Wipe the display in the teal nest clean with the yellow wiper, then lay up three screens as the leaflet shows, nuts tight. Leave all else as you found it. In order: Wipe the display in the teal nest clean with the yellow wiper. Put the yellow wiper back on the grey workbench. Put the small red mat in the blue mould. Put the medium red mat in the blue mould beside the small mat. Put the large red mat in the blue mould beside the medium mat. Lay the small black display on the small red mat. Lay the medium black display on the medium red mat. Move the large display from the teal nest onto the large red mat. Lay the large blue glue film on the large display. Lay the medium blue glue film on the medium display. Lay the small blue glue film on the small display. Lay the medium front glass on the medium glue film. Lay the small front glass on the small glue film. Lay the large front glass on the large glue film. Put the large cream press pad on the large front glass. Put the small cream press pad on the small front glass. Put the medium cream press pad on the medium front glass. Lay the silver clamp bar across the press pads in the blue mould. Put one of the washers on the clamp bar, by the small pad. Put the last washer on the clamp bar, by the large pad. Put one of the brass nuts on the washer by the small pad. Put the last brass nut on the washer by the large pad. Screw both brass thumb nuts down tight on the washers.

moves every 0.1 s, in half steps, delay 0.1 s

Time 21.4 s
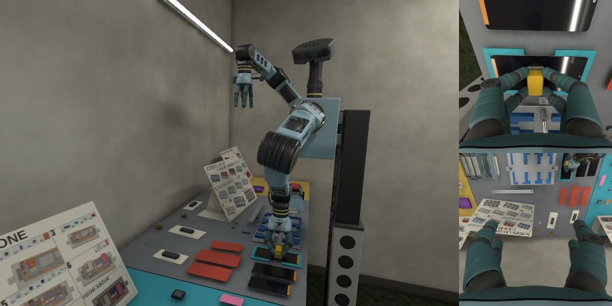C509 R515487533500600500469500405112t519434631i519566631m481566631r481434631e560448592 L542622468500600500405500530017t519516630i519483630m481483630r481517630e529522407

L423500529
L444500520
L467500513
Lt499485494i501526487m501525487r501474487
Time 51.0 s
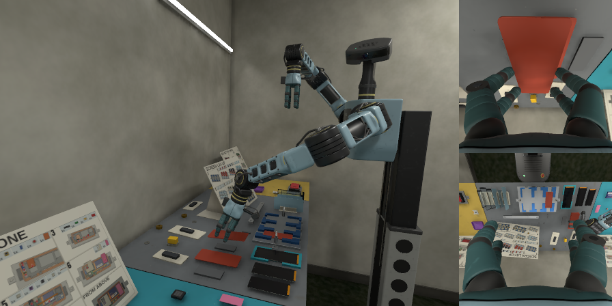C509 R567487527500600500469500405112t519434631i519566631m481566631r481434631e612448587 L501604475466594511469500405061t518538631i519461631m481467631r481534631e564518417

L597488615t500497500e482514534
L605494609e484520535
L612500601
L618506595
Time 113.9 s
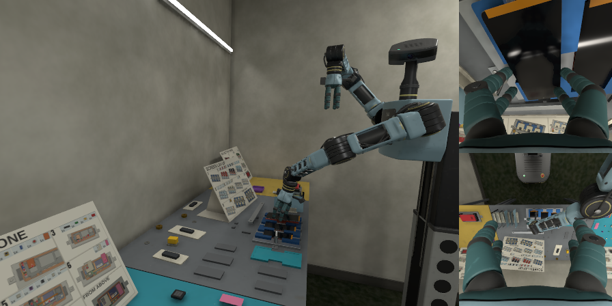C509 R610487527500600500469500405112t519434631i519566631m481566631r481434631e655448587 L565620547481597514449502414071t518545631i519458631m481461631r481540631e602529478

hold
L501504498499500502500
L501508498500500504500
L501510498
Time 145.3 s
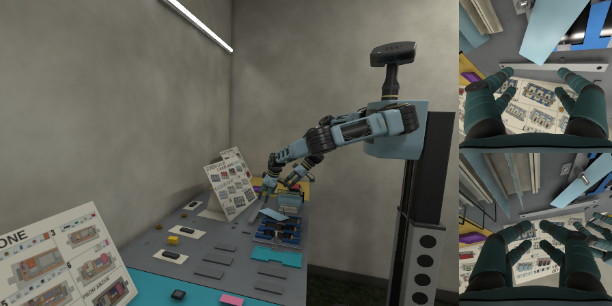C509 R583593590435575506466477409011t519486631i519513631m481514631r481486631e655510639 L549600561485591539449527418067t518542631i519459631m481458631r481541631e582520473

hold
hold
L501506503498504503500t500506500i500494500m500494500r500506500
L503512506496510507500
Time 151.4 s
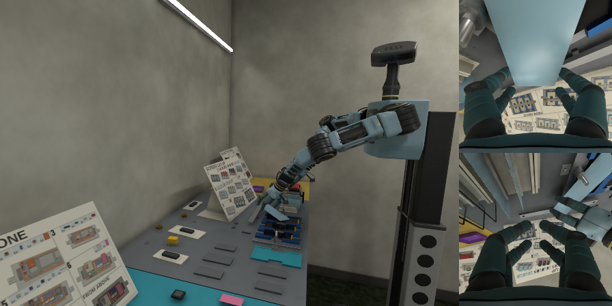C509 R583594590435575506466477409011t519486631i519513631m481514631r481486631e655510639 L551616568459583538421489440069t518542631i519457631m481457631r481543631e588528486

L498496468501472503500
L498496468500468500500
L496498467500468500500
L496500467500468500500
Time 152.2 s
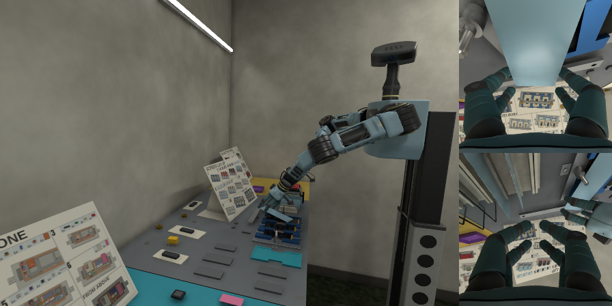C509 R583594590435575506466477409011t519486631i519513631m481514631r481486631e655510639 L549616559449583523444489418069t518542631i519457631m481457631r481543631e588530482

L506498466499470502500e501502498
L513500466500472500500e499500497
L518500466500472500500
L519500467500474500500
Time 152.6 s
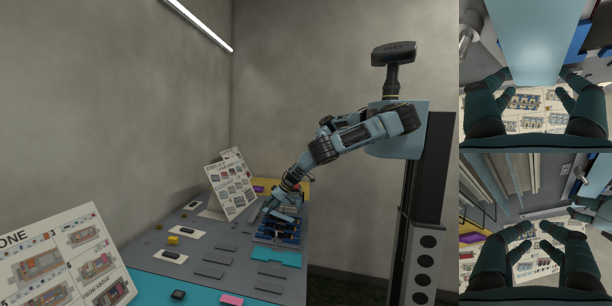C509 R583594590435575506466477409011t519486631i519513631m481514631r481486631e655510639 L550616553446583514459488410069t518542631i519457631m481457631r481543631e588530481

L517500471500476500500
L514500476500480500500
L510498483
hold
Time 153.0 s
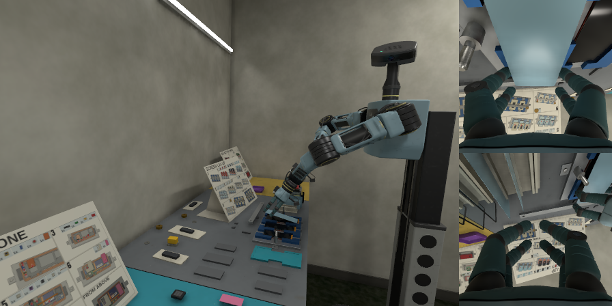C509 R583594590435575506466477409011t519486631i519513631m481514631r481486631e655510639 L553616549444583508470489405069t518542631i519457631m481457631r481543631e588531479

L503498495
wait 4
L503500499
L503502499499500497500
L504502500
L506504501500500496500
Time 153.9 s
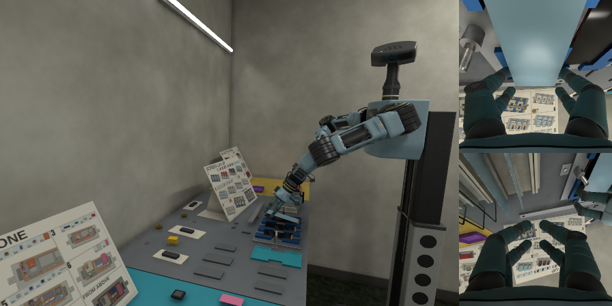C509 R583594590435575506466477409011t519486631i519513631m481514631r481486631e655510639 L553617549445583507470488405069t518542631i519457631m481457631r481543631e588531479

L506504501502500497500
L506504501503500495500
L503504499503500495500
L501504498505500496500
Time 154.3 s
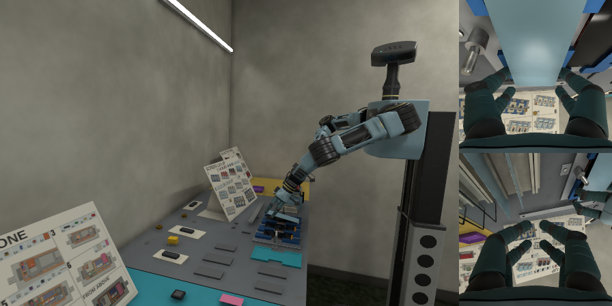C509 R583594590435575506466477409011t519486631i519513631m481514631r481486631e655510639 L554617550447584508470490405069t518542631i519457631m481457631r481543631e588532479

L499504497508502495500
L499504497508502495500
L500504496508502495500
L502504497508500495500
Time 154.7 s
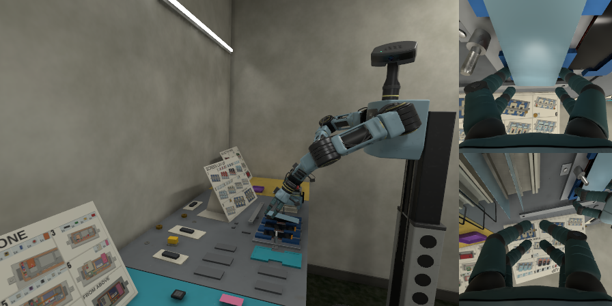C509 R583594590435575506466477409011t519486631i519513631m481514631r481486631e655510639 L554618550450586511469494405069t518542631i519457631m481457631r481543631e588532478

L502504497508500495500
hold
L501502498504502498500
L501502498504502498500
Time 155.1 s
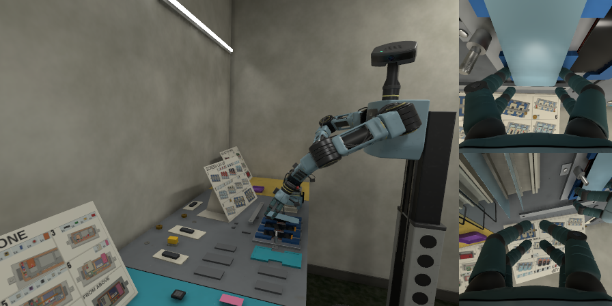C509 R583594590435575506466477409011t519486631i519513631m481514631r481486631e655510639 L554619550452586514469498405069t518542631i519457631m481457631r481543631e588532476

hold
hold
hold
hold
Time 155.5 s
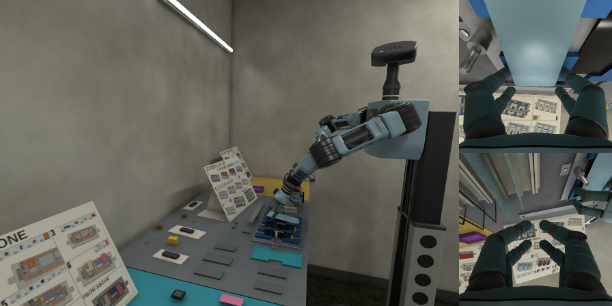C509 R583594590435575506466477409011t519486631i519513631m481514631r481486631e655510639 L553619550453587516468500405069t518542631i519457631m481457631r481543631e588532475

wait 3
L501502498
hold
Li500501500
Li500501500
Lt500501500i500499500m500499500r500501500
Lt500504500i500496500m500496500r500504500
Lt500505500i500495500
hold
hold
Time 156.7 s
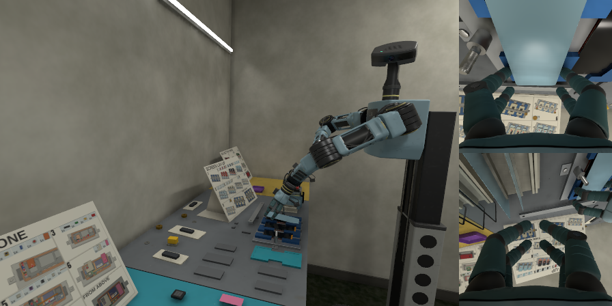C509 R583594590435575506466477409011t519486631i519513631m481514631r481486631e655510639 L553619550453587516468500405074t518546631i519456631m481454631r481546631e588532475

hold
hold
L501500498
hold
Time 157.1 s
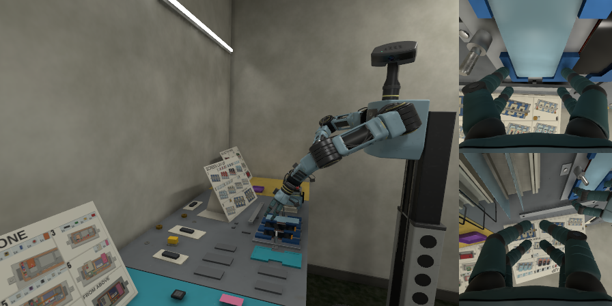C509 R583594590435575506466477409011t519486631i519513631m481514631r481486631e655510639 L554619550452587515468499405078t518547631i519452631m481454631r481546631e588532476

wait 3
R515502502504498498500 L501484498t500498501i500503501m500501500r500499500
R533506508507498492500e518504508 L500464496504500498500
R563514519515496486500e536506517 L498428487513500494500
R588522528520494482500e553514520 L494400478522502487500i500501500m500501500
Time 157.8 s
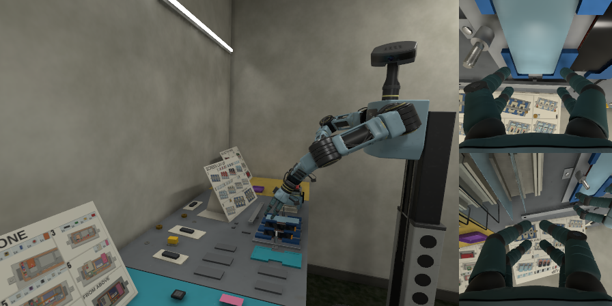C509 R587595591437577508466482408011t519486631i519513631m481514631r481486631e657510640 L553615549454587517468502405074t518545632i519455632m481454631r481546631e586530473

R596530531521494480500e557520517 L494380475536502479500m500501500r500499500
R586538527518494481500 L496378479544504473500m500501500
R559540518513496487500 L504396493554506467500m500501500r500499500
R532536509 L510420506561506464500e506474411
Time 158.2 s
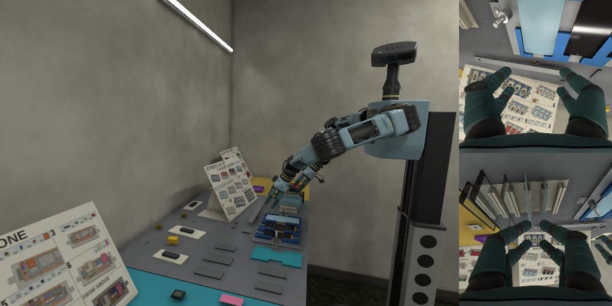C509 R601601596445582514469495405011t519486631i519513631m481514631r481486631e665513642 L554595547468586540469530410073t518545632i519455631m481455631r481545631e583522456

R512524503 L514444515561506464500i500501500m500501500r500499500
L513458517556504468500t500501500i500499500r500500499
R503504499501500498500 L511470516543504474500t500500499i500501500m500501500r500499500
L510480511532502482500m500501500
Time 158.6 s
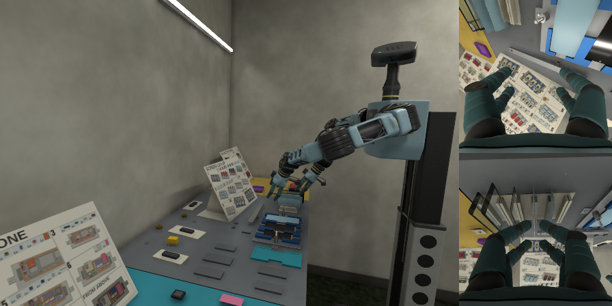C509 R602604597446583514469496405011t519486631i519513631m481514631r481486631e665515642 L556589550482576562474557422074t518545631i519455631m481456631r481544631e585521446

L506486506i500502500m500502500r500499500
Li500501500m500500499r500501500
Lm500499500r500501500
Lm500499500
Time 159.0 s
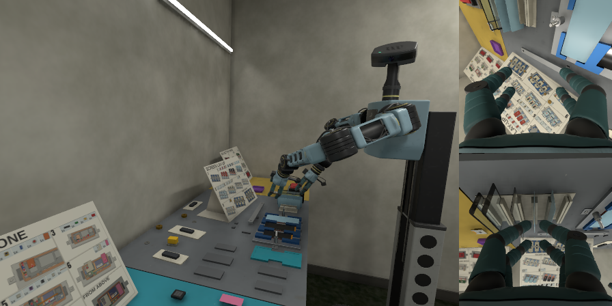C509 R602604597446583515469497405011t519486631i519513631m481514631r481486631e665515642 L556587551485572568476564427072t518545631i519456631m481456631r481544631e585521445

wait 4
L502500501
hold
hold
hold
R503508499
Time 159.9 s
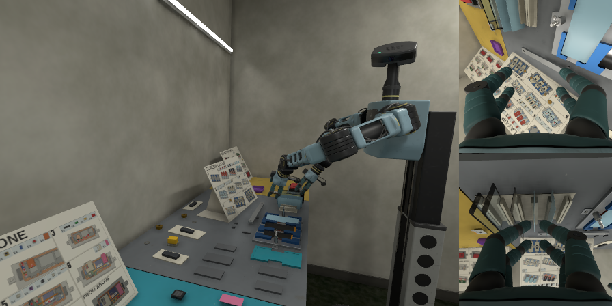C509 R602604597446583515469497405011t519486631i519513631m481514631r481486631e665515642 L556588551485572568476564427072t518545631i519456631m481456631r481544631e585521445

R503518499 L503498499
R501532498
R500542500
R501548498
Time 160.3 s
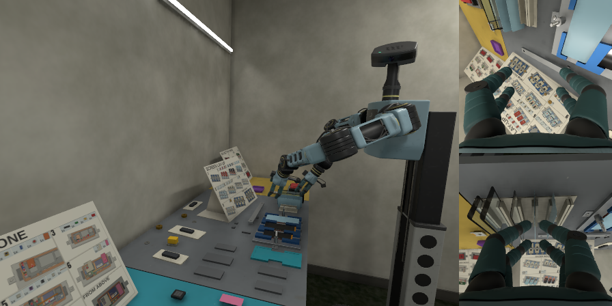C509 R602608597446583515469497405011t519486631i519513631m481514631r481486631e664517641 L556587551485572568476564427072t518545631i519456631m481456631r481544631e585521445

R503546499
R503538499
R503528499t500504501i500496501m500496501r500505500
R501516498
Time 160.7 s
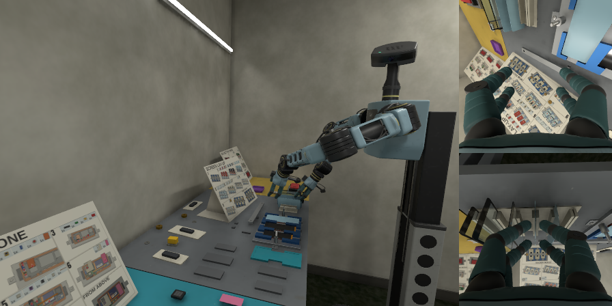C509 R602615597446583515469497405009t519487631i519513631m481513631r481487631e662520639 L556587551485572568476564427072t518545631i519456631m481456631r481544631e585521445

Rt500505500i500495500m500496500r500506500
Rt500506500i500494500m500494500r500506500
R503500499t500505500i500494500m500494500r500506500
Rm500495500
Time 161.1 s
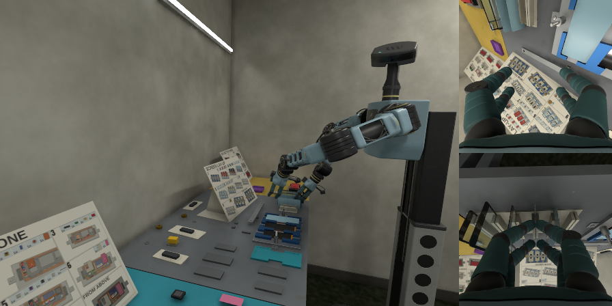C509 R602616597446583515469497405000t519493632i519507632m481508632r481493632e662521639 L556587551485572568476564427072t518545631i519456631m481456631r481544631e585521445

R503498499t500503498i500495497m500496497r500505497
R503488499t500506496i500490494m500491495r500509495
R501474498t500509495i500487492m500488493r500513493e515494506
R501450498t500508496r500512494
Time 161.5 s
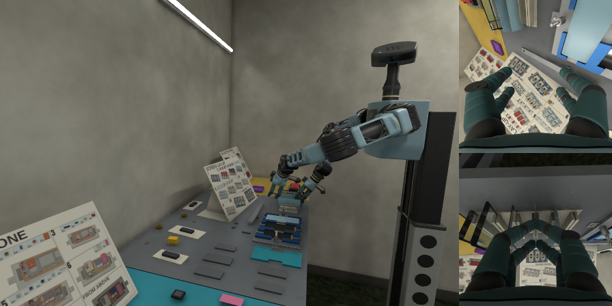C509 R602613597446583515469497405000t519494631i519506631m481507631r481495631e662521640 L556588551485572568476564427072t518545631i519456631m481456631r481544631e585521445

R501430498i500488494
R499408497
R497398494496500502500
R484408479487500506500
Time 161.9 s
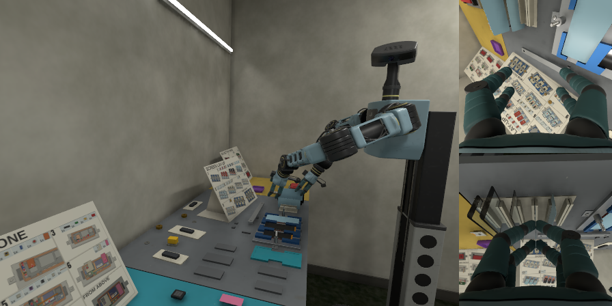C509 R602599596446583514469495405000t519494631i519506631m481507630r481495631e667515643 L556587551485572568476564427072t518545631i519456631m481456631r481544631e585521445

R471428459476500509500
R450456436461500514500
R435480417450500517500
R426496405441500521500e462524485
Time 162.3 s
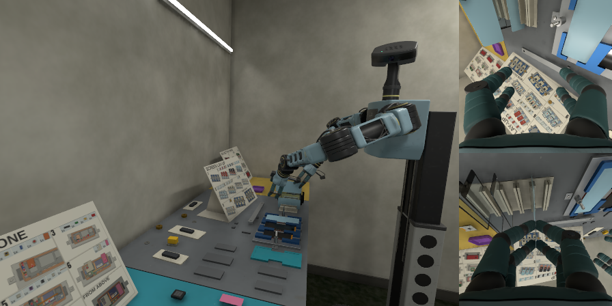C509 R595593588441581500469478408000t519494631i519506631m481507630r481495631e667514643 L556587551485572568476564427072t518545631i519456631m481456631r481544631e585521445

R423504399436500522500
R422506396436498522500
R425508398437498521500
R434508408442498519500
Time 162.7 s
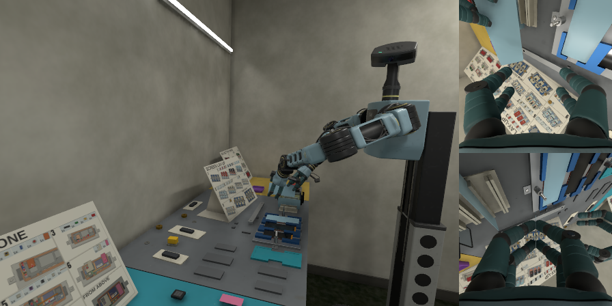C509 R580593569431567471475441423000t519494631i519506631m481507630r481495631e661521639 L556587551485572568476564427072t518545631i519456631m481456631r481544631e585521445

R445508421450500517500
R460506442462500513500
R472504460473500510500
R485502477
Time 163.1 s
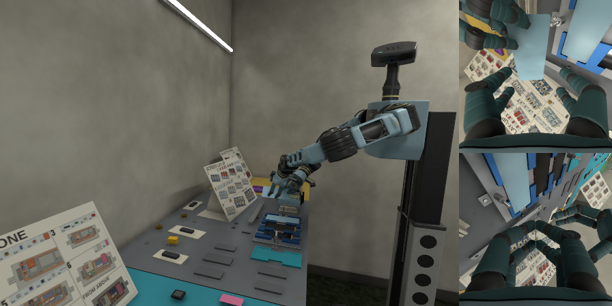C509 R573594560428556459479426436000t519494631i519506631m481507630r481495631e659531634 L556587551485572568476564427072t518545631i519456631m481456631r481544631e585521445

hold
hold
hold
hold
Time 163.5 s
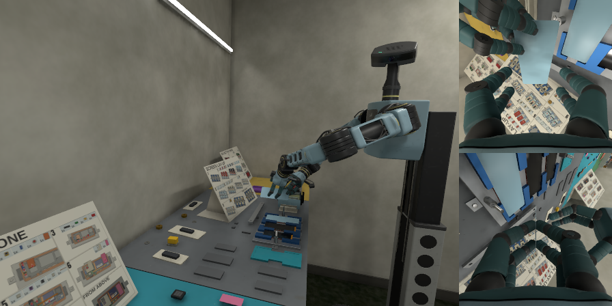C509 R572594559427554458480424439000t519494631i519506631m481507630r481495631e660532633 L556587551485572568476564427072t518545631i519456631m481456631r481544631e585521445

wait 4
L499508509502500501500
L496518519
L494530529
L498536536502502501500
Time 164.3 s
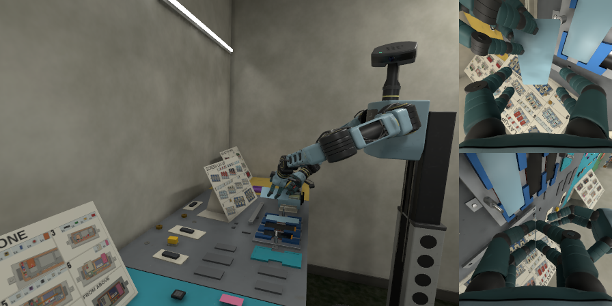C509 R573594559427554458480424439000t519494631i519506631m481506630r481495631e660532633 L556589553485571568476565428072t518545631i519456631m481456631r481544631e585523448

L501534533
L504528525502500501500
hold
L504508505
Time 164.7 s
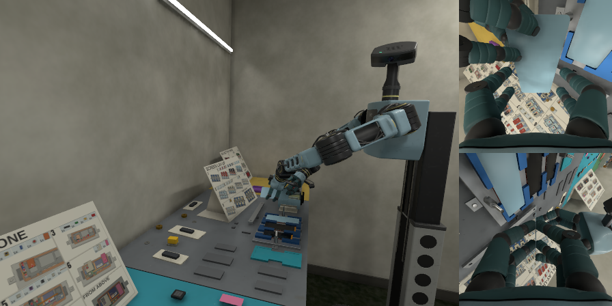C509 R572594559427554458480424439000t519494631i519506631m481507630r481495631e660532633 L555595558486571569475565428072t518545631i519456631m481456631r481544631e585526453

hold
hold
hold
Lt500494501i500504500m500505500r500495500
hold
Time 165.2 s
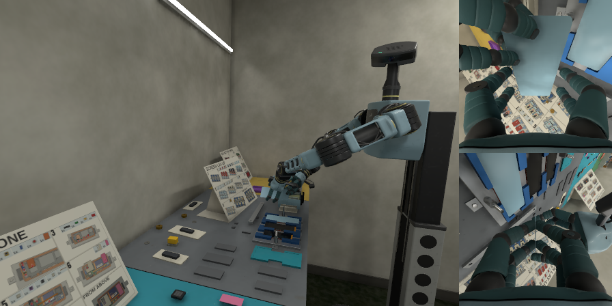C509 R572594559427554458480424439000t519494631i519506631m481507630r481495631e660532633 L555595558485571569476565428072t518544631i519456631m481456631r481544631e585526453

Lt500495500i500504500m500505500r500495500
L503498499t500496500i500504500m500505500r500495500
Lt500499500i500501500m500502500r500498500
Li500501500m500501500
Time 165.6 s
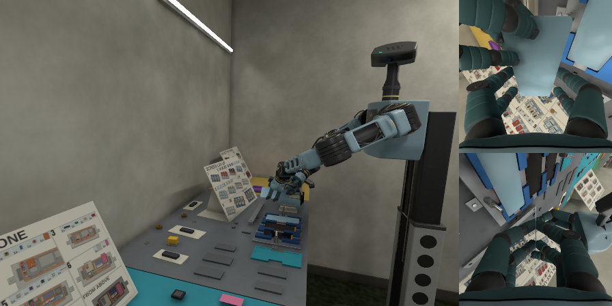C509 R572594559427554458480424439000t519494631i519506631m481506630r481495631e660532633 L555595558485571569476565428061t518538631i519461631m481462631r481538631e585526453

Lt500499500i500502500m500501500r500499500
hold
hold
Lm500501500
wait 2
Rt500504499i500494498m500495498r500506497
Rt500501500i500499500m500499500r500499500
Rt500498500i500502500m500502500r500498500
Rt500496500i500504500m500504500r500496500
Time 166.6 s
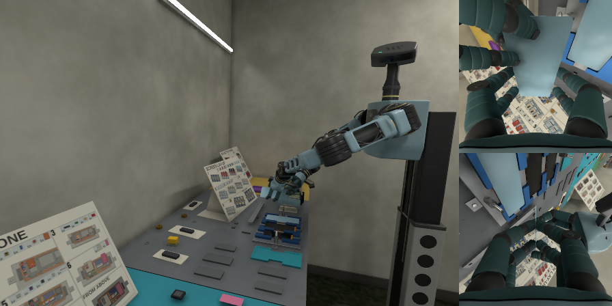C509 R572594559427554458480424439000t519494631i519507631m481507631r481493631e660532633 L555595558485571569476565428061t518538631i519461631m481463631r481538631e585526453

Rt500493500i500506500m500507500r500493500
Rt500494500 Lt500498500
Rm500503500 Lr500499500
hold
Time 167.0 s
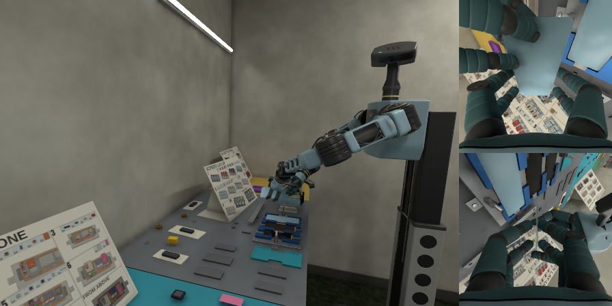C509 R572594559427554458480424439010t519487631i519513631m481514631r481487631e660532633 L555595558485571569476565428061t518538631i519461631m481463631r481538631e585526453

R508494502
R518486508
R534476518
R551464528
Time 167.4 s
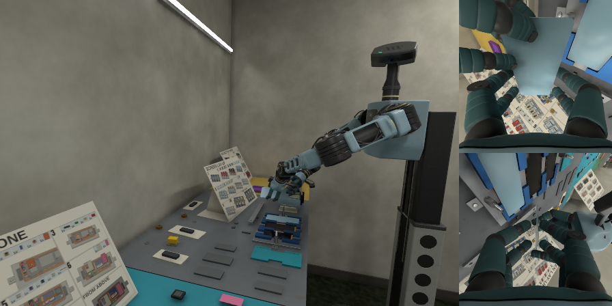C509 R575593560427554458480424439012t519486631i519514631m481514631r481486631e662531635 L555595558485571569476565428060t518537631i519461631m481463631r481537631e585526453

R559464537508500498500
R560472547523498493500
R555488556540500487500 L503500495497500501500
R550502562555500481500e492434521 L503502483492500502500
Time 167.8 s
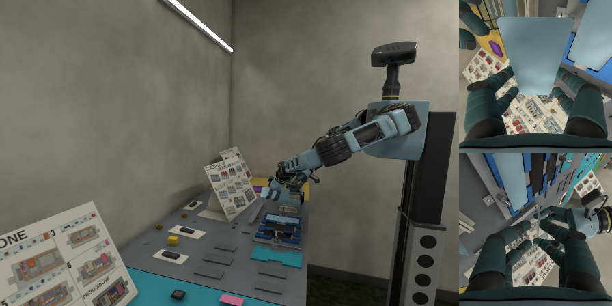C509 R583588566428558461478429434012t519486631i519514631m481514631r481486631e668523640 L556595558485571569476565428060t518537631i519461631m481463631r481537631e585526453

R548512568567500477500 L503506463478500506500
R547516570573500475500 L506512439464500509500
R547522570574500474500 L508516416451502513500
R546526567571500474500 L510520401441502514500e491466488
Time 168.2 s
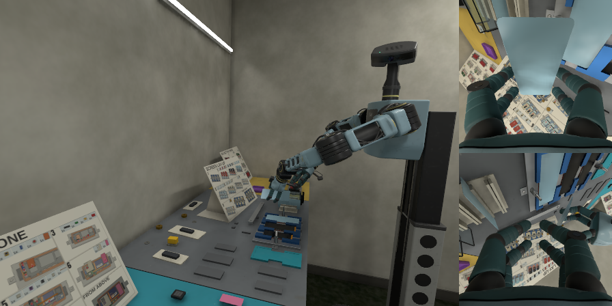C509 R591591579437576489471463412012t519486631i519514631m481514631r481486631e665516642 L556597550483580557473552419060t518537631i519461631m481463631r481537631e585523451

R540540558562500478500 L508524391435502515500e489464496
R530560543547500484500 L509528389433500516500
R520568528532500489500 L507540397438500515500
R511560516 L505558412446500512500
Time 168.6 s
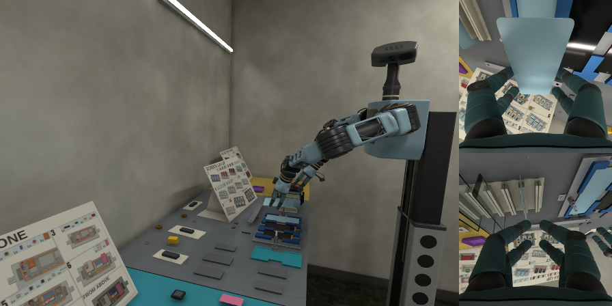C509 R596598587444582510469491405012t519486631i519514631m481514631r481486631e660518640 L557601535476592531469523408060t518537631i519461631m481463631r481537631e583519450

R508542507 L504574438460500509500
L503582463
L503574483487500502500
L502556492
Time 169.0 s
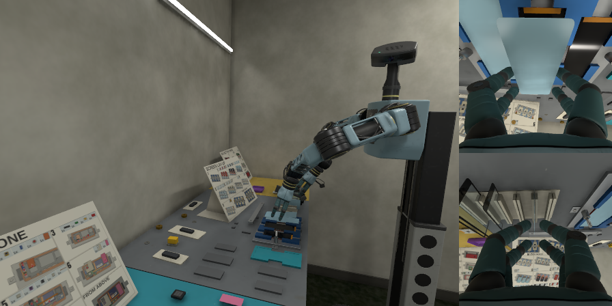C509 R597604589445583514469496405012t519486631i519514631m481514631r481486631e659520638 L557615525472595511469501405060t518537631i519461631m481463631r481537631e584523454

L502536497
R501500498 L501516498499500502500
L503506499
hold
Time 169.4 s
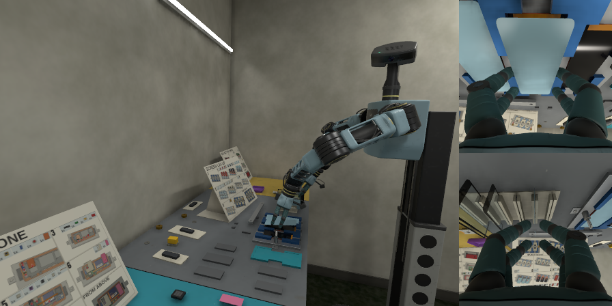C509 R597605589446583514469496405012t519486631i519514631m481514631r481486631e659520638 L557619524472595510469500405060t518537631i519461631m481463631r481537631e585525455

hold
hold
hold
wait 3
R503510499 L501506498501500503500
